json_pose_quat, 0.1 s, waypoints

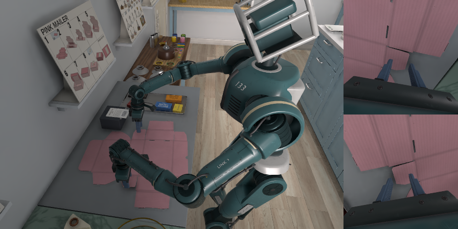R 538 -162 40, 0 10 -99, 1 99 10, 44. L 540 171 39, -1 -10 -99, 0 99 -10, 44. Base. Camera 338 769 869, 2 -78 -62, -100 -3 0
{"right": {"position": [0.538, -0.162, 0.040], "rotation": [0.001, -0.004, -0.999, -0.051], "gripper": 0.044}, "left": {"position": [0.540, 0.171, 0.039], "rotation": [0.004, -0.002, -0.999, 0.050], "gripper": 0.044}, "base": [0.000, 0.000, 0.000]}

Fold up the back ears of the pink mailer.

{"right": {"position": [0.539, -0.155, 0.017], "rotation": [0.000, -0.004, -0.995, -0.098]}, "left": {"position": [0.540, 0.164, 0.017], "rotation": [0.004, -0.003, -0.995, 0.099]}}
